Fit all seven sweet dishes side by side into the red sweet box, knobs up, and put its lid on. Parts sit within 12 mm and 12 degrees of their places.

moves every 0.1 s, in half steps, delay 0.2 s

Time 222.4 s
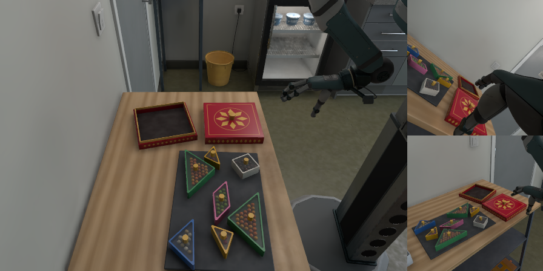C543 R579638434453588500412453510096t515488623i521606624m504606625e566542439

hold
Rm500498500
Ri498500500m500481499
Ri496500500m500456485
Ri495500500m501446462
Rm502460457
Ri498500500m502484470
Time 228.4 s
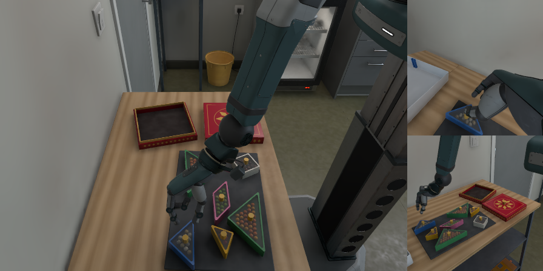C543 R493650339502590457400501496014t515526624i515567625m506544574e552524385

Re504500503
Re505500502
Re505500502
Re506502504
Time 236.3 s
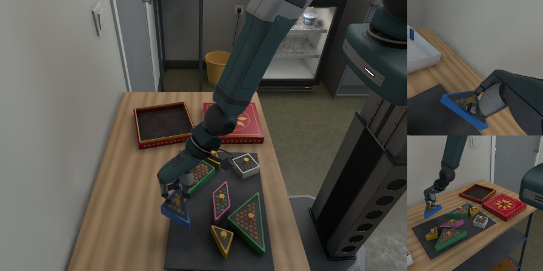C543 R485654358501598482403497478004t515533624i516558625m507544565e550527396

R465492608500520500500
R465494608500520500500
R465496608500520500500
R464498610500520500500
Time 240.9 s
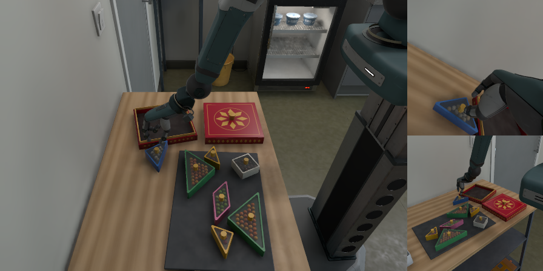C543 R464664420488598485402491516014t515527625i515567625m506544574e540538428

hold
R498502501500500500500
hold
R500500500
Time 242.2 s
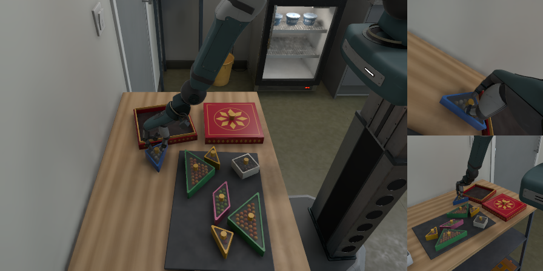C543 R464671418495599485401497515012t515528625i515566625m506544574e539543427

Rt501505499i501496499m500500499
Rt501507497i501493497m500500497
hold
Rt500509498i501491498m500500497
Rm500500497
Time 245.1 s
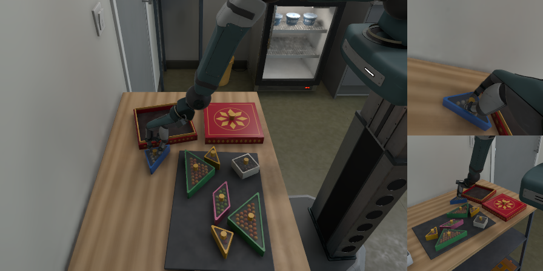C543 R463672416486594468408499538003t515534625i516559626m507544565e539546427

R499468498510488497500m500500499
R497450499
R499444503
R498444510
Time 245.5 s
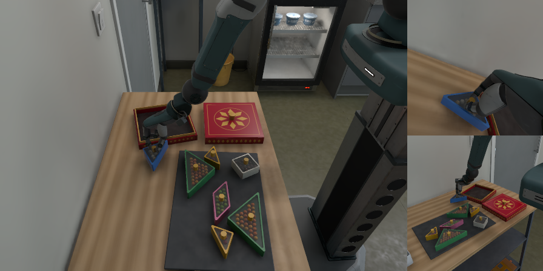C543 R463666416491597476404498527003t515535625i515560626m507544565e539541427

R490450534500506500500
R484460560500510500500
R477472583500514500500
R472480600500516500500
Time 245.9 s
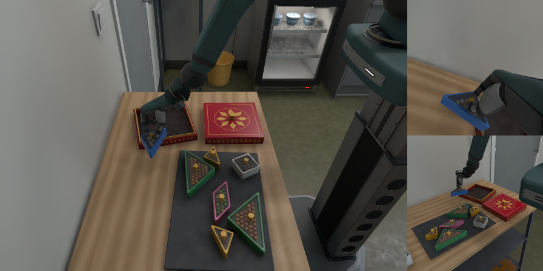C543 R461655421490597476405497530003t515535625i515560626m507544565e541532428

R472490604499518498500
R471496607500518500500
R471500607500516500500
R472506604500516500500
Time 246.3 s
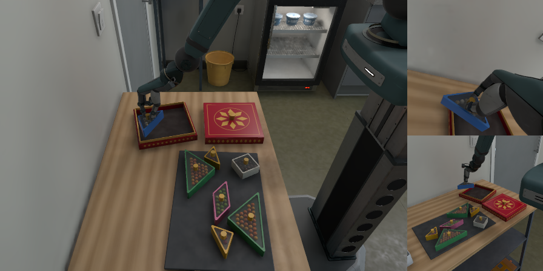C543 R456652441488597477409498541003t515535625i515560626m507544565e541531438

R474512599500514500500
R478516590500512500500
R483522572501510502500t500508498
R488526551501506502500
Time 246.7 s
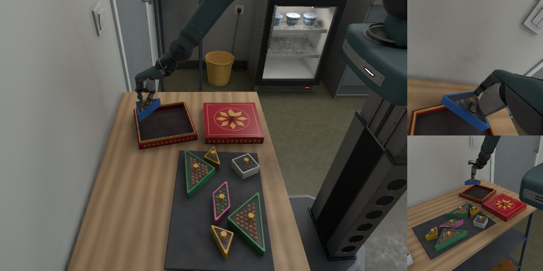C543 R449653462485597479414498551003t515535625i515560626m507544565e541537448

R494526528
R499522512500502500500
R502514504
hold
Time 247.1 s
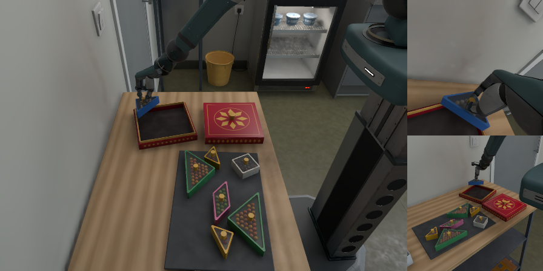C543 R447659471484597480416498554003t515534625i515560626m507544565e541546453

hold
hold
R500500500
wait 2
R500502500503498501500
R500504500505496504500
R501510497507494505500
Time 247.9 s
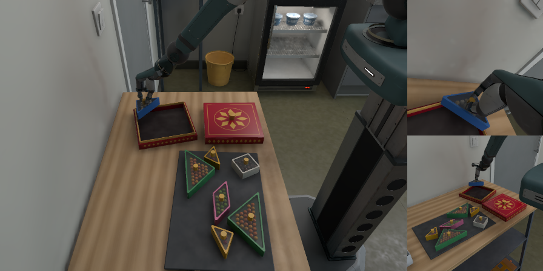C543 R447660471484597480416498555003t515534625i515560626m507544565e541548453

R501516497507494505500
R501522497505496504500
R500526500
R496528502
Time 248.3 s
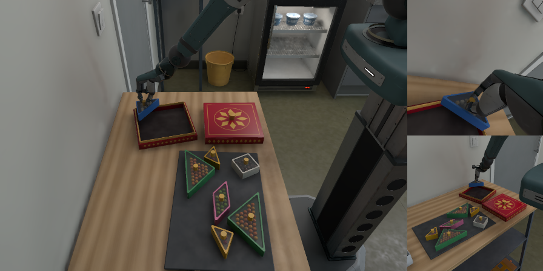C543 R447662471482597483415493551003t515534625i515560626m507544565e541549453

R493528504
R493524504
R496520505
R499512503
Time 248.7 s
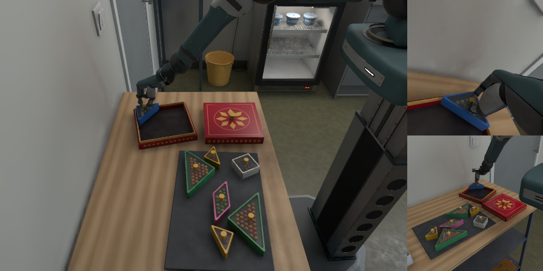C543 R447667471481597484414492551003t515534625i515560626m507544565e541556453

hold
R500502500
hold
hold
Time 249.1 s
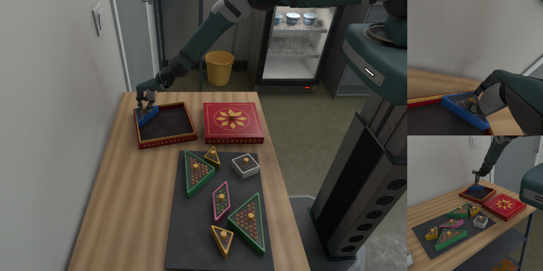C543 R446670472481597484414492551003t515534625i515560626m507544565e541559453

Rt500506499i501493498
Rt500502499i500498499
Rt500499500i500501500
Rt500497500i500503500
Rt500495500i499505500
Rt500491499i499509499m500499503
Ri500506499m500498504
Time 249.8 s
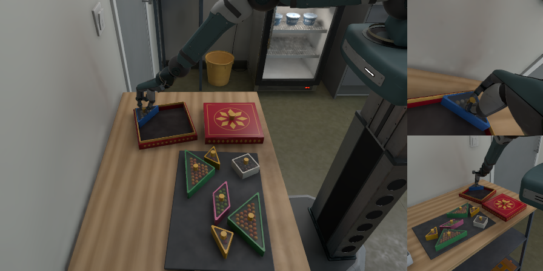C543 R446671472481597484414492551006t515532625i515562626m507544565e541559453

Rt500493500i500502500m500500507
R500498500t500497500
R500490500t500501500i500499500
R501480497t500503500m499500502
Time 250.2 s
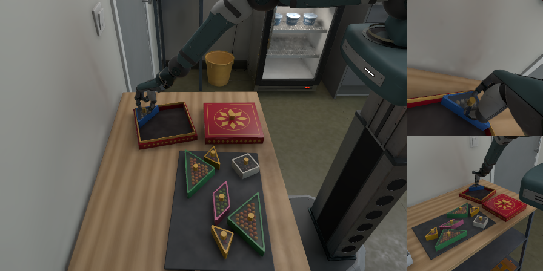C543 R446671472481597484414492551017t515524624i515569626m507543571e541559453

R511468486500498504500m499500502
R523460470501498511500
R540462446503494514500m500500501
R552470426501492515500
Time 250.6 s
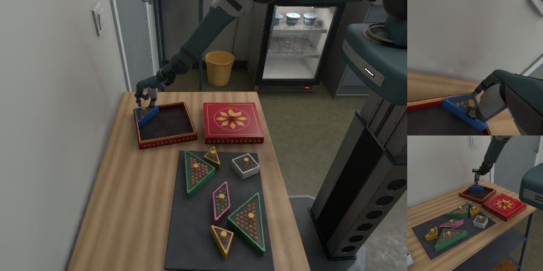C543 R447666470479596484414490550015t515526624i515568625m506543574e541554452

R560480415501490515500
R560486411500490513500
R562490410499488512500
R561492408498488510500
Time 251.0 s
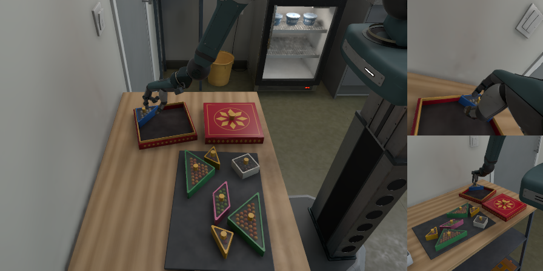C543 R458660455469594484413479545015t515526624i515568625m506543574e541540447

R559496409497488508500
R557496410497486504500
R560498411496486502500
R560498411496486500500
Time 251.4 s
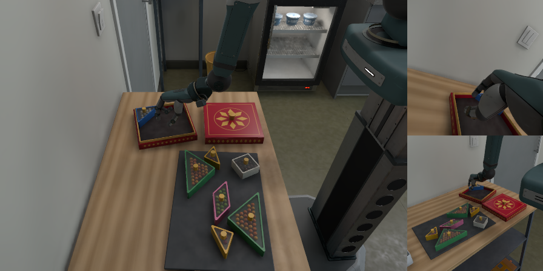C543 R469658439464591480412473539015t515526624i515568625m506543574e541535439

R559498409495484496500
R557500410496484493500
R557502410496484493500
R556502408497484490500
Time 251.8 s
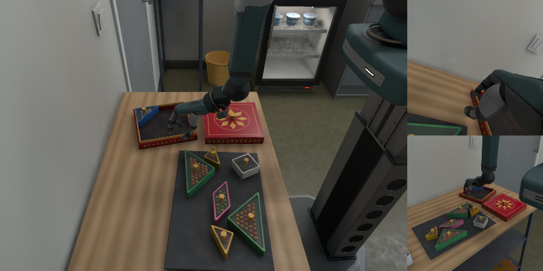C543 R484657418468591474407475528015t515526624i515568625m506543574e541531429

R556502408496482488500
R557504410498482487500
R557508410499482485500
R555508409499480485500
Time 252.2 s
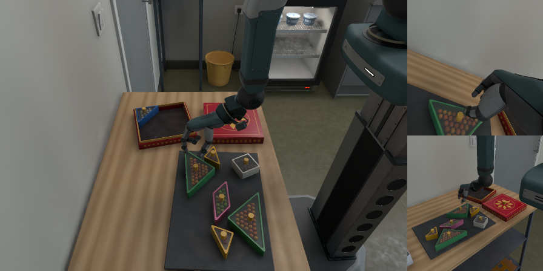C543 R496658399478592469403482517015t515526624i515568625m506543574e543528417

R556512411502480486500
R554514416502482486500
R543516431501484488500
R533516445502488490500
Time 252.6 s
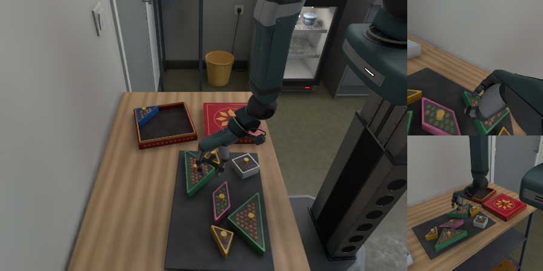C543 R509660381492594467400492503015t515526624i515568625m506543574e547526405

R522516464502492495500
R512514480501496497500
R507510492
R503504496
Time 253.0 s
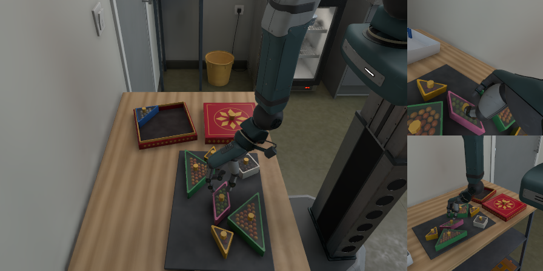C543 R515664371500595468400498495015t515526624i515568625m506543574e550527396

hold
hold
R500500500500500500500
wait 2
R500506500
R500514500
R500520500
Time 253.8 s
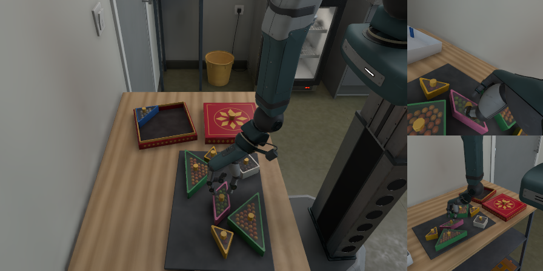C543 R516665371500595468400499495015t515526624i515568625m506543574e550529395

R500522500t500505500i500494500
R500518500t500502500i500496500
R500512500t501505499i501494499m500500498
Rt500504500i500495500m500501500
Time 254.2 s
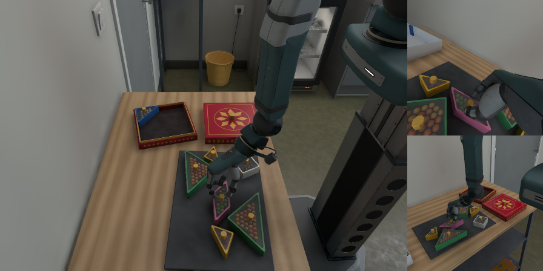C543 R516669370500595468400499495013t515527624i515567625m506543574e549532395

Rm500500501
R501500502i500496500m500500501
Rt500500499i500498500
Rt501504498i501495498m500500498
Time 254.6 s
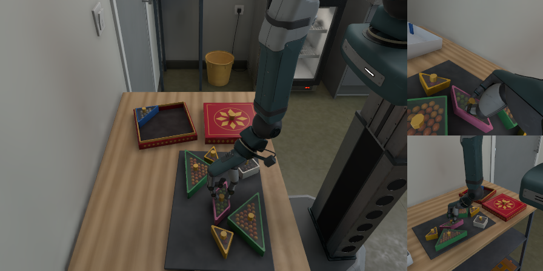C543 R516670370500595468400499495005t515532624i515560626m506544574e549534395

Rt501506499i501494498m500500497
Rm500500497
R500492500t500506499m500500497
R500482500m500500497
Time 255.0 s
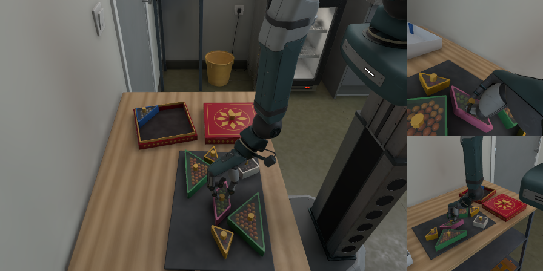C543 R516670371500595468400499495004t515532624i516558625m506544573e549534395

R500466500m500500497
R500454500m500500497
R496446502
R488448508500502500500m500500497
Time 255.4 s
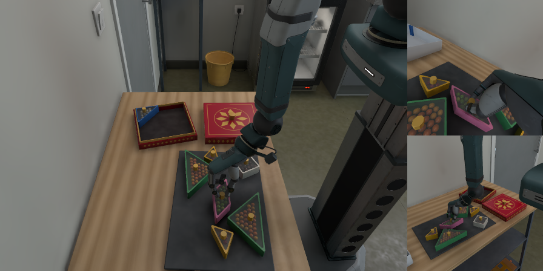C543 R516668371500595468400499495004t515533624i516559625m506544569e550530395

R465462524500508500500
R443478543500514500500
R425490556500518500500
R417494562500520500500
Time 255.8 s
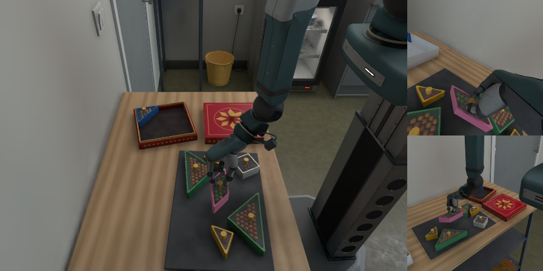C543 R512656373499595468400498497004t515533624i516559625m506544566e552521399

R415496566500520500500
R413498567501518502500
R412500570501516502500
R414502569500516500500
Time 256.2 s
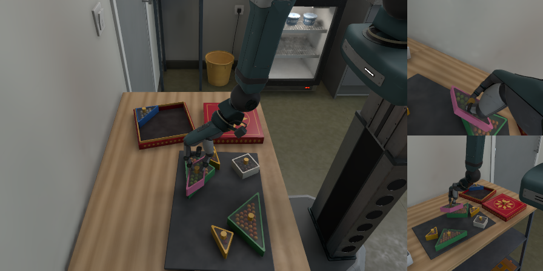C543 R496655385495595468401499511004t515533624i516559625m506544565e548521408

R416504565500516500500
R424510561500514500500
R441520548501510502500
R463532533501506502500
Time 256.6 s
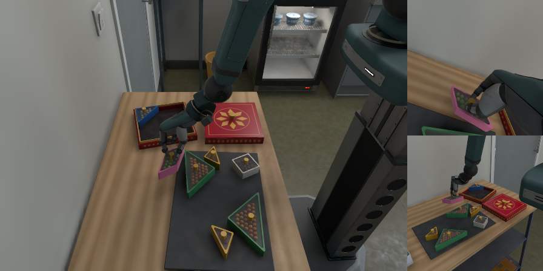C543 R477655398492595469403499523004t515533624i516559625m506544565e544526417

R484544517
R495552507
R499550503
R501542502
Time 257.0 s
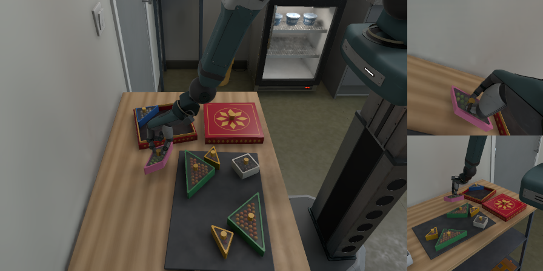C543 R468662405490595469404499528004t515533624i516559625m506544565e541535421

R501530502
R501518502
hold
hold
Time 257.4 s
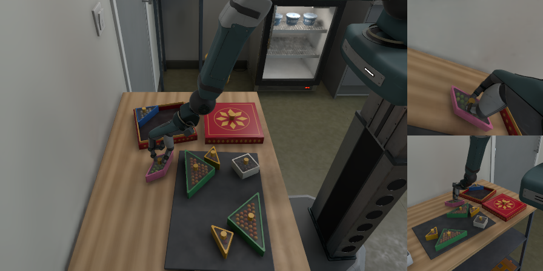C543 R468671405490595469404499528004t515533624i516559625m506544565e539543421

hold
R500500500502498499500
R500500500504494500500
R498498501511488499500
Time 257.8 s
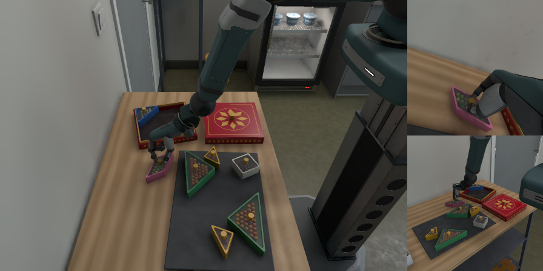C543 R468672406490595470404498528004t515533624i516559625m506544565e539544421

R499498503515482499500
R499498503519478497500
R501498502523474497500
R501500502523470497500
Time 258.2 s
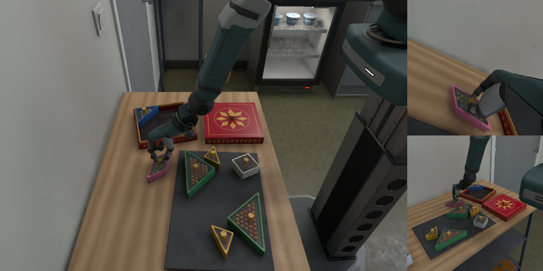C543 R468672406493597477402497518004t515533624i516559625m506544565e539543421

R499500503524470499500
R499500503525470501500
R499500503523470502500
R499500503524470503500
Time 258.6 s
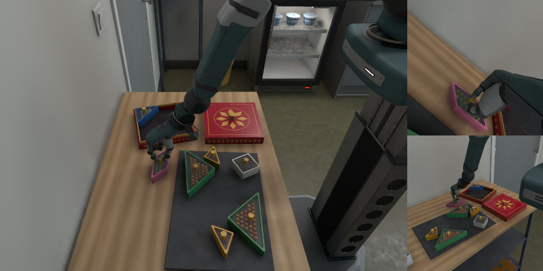C543 R468672407497600494400497496004t515533624i516559625m506544565e539543421

R499500503522470504500
R501500502523470506500
R501500502523470506500
R501500502522470509500
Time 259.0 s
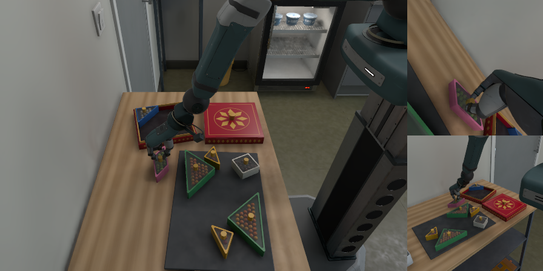C543 R468672408495600508403497476004t515533624i516559625m506544565e540543420

R499500503522470509500
R499502503522472509500
R498502501522472509500
R501502502523472511500
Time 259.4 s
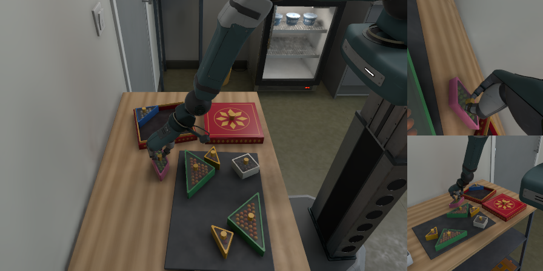C543 R467672410485596525412498452004t515533624i516559625m506544565e540543419

R499502503523472511500
R499502503521476510500
R499500503517480507500
R501500502512486505500
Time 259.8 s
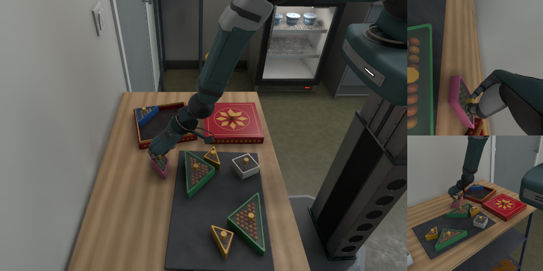C543 R467672410473590535422501437004t515533624i516559625m506544565e540544418

R500500500508492503500
hold
Rt502506498m500501499
R501500502500500500500
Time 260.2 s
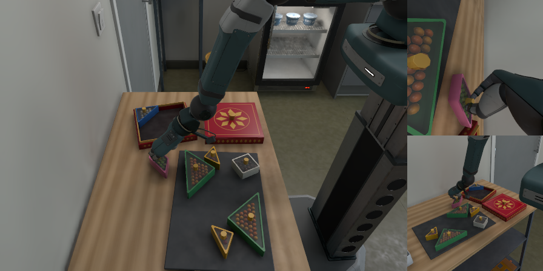C543 R466672411465585540430505429004t515533624i516559625m506544565e540544418

hold
hold
hold
R498500501498502501500t500505499
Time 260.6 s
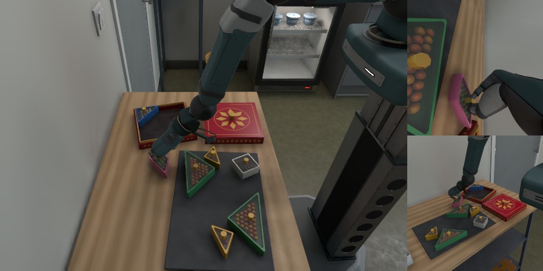C543 R467672411465585540430505429004t516533624i516559625m507545564e540544418

R498500501497504499500
R498500501494508496500
R498498501488514495500
R499496503485518492500
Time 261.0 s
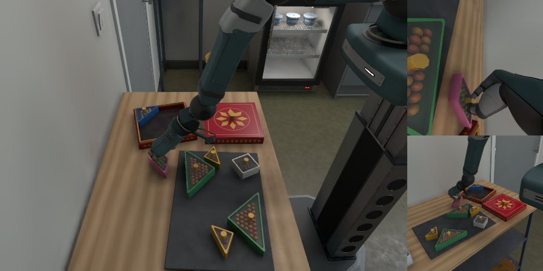C543 R466672411466585539429504430004t516532624i516559625m507545564e540544418

R497494504482522491500
R497490504481524494500
R496484502483522493500
R498470501488514495500
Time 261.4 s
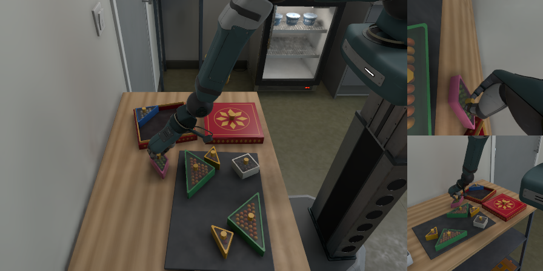C543 R466671411476591533420500441004t516533624i516559625m507545564e540543419

R498456501495506498500
R501448502
R498444505500502500500
R491448522500504500500
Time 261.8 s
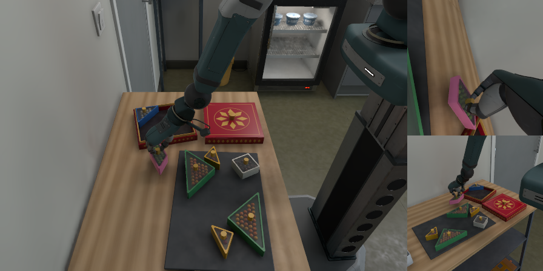C543 R466664411481594528415498448004t516533624i516559625m507545564e540538420

R481454546500508500500
R471466571500514500500
R464476588500516500500
R461488599500518500500
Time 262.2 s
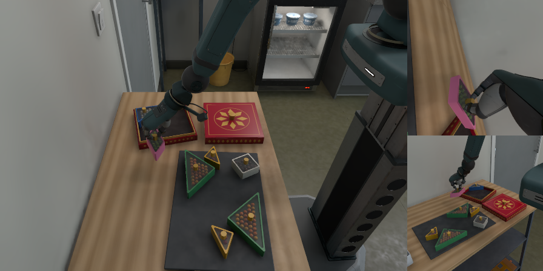C543 R464655415482594528413498451004t516533624i516559625m507545564e542529423

R461498601500518500500
R465510594500516500500
R469518583502512499500
R475524565502510499500
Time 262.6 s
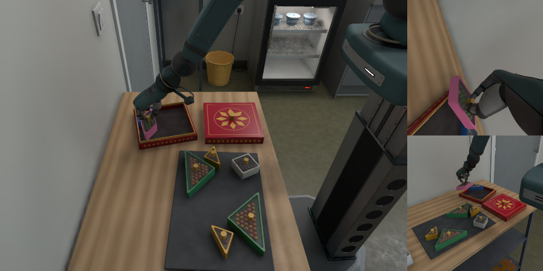C543 R455652437486594530407498464004t516533624i516559625m507545564e541530432

R482528545501508502500
R492526524501504502500
R498522510
R499512503
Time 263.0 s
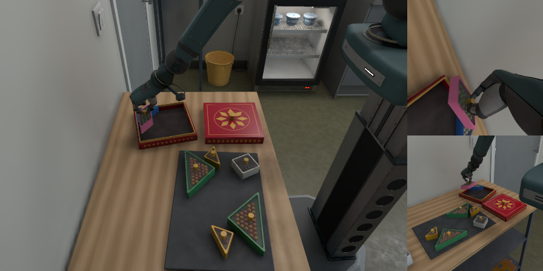C543 R451657449489594531405499470004t516533624i516559625m507545564e540539439

R500506500
Rt499506498
hold
hold
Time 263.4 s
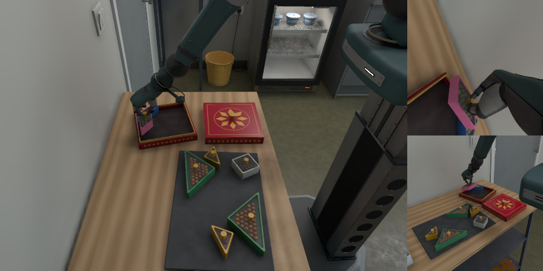C543 R451660450489594531405499470004t516533624i516559625m507545564e539542440

R500506500
R501516502503498501500
R501524502
R500528500
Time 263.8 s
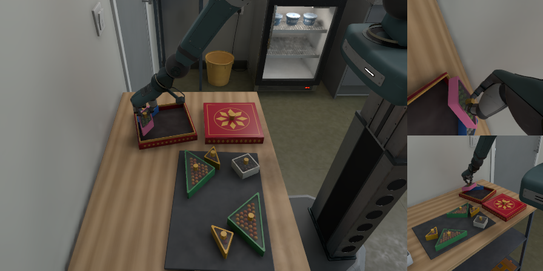C543 R451661450489594532405499470004t515533624i516559625m507545564e539542440

R496530497
R494530496
R492524497500498500500
R495520498
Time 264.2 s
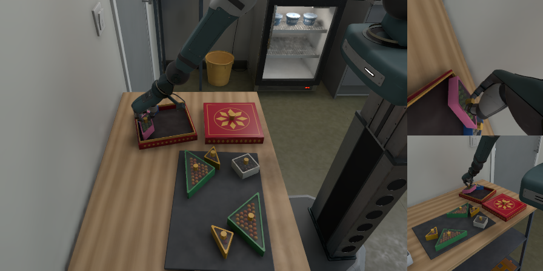C543 R450666450488594532405499469004t515533624i516559625m507545564e539548440

R497512499
hold
hold
R500502500t502505499
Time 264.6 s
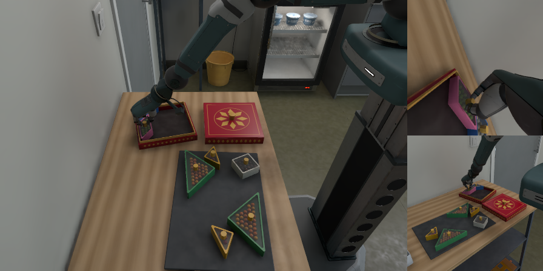C543 R449670450488594532405499468004t515533624i516559625m507545564e539553440

hold
hold
hold
R500500500500500500500t500503499i500498499
